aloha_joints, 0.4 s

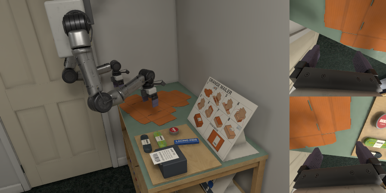R joints 1 14 -26 108 14 -100 10, 367 -156 151, 4 2 -100, 34 -94 -1, 94. L joints -28 -7 4 124 -5 -96 10, 220 230 135, 0 0 -100, 30 -95 0, 94. Torso joints 672. Base. Camera 106 -1311 727, 18 89 -41, 97 -24 -10
[-0.481, -0.127, 0.073, 2.165, -0.079, -1.672, 0.177, 1.00, 0.018, 0.249, -0.454, 1.888, 0.237, -1.745, 0.168, 1.00, 0.672, 0.000, 0.000, 0.000]

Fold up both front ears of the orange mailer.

[-0.481, -0.127, 0.073, 2.165, -0.078, -1.672, 0.177, 1.00, -0.040, 0.214, -0.415, 1.882, 0.181, -1.756, 0.150, 1.00, 0.672, 0.000, 0.000, 0.000]
